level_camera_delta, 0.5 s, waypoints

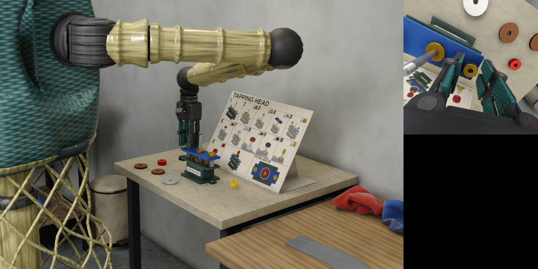R -41 587 1940, 1 100 0, -73 0 68, 34. Base. Camera 708, 0 28 96, 100 -1 0

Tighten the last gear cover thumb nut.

R500501500499384500500 B500500500
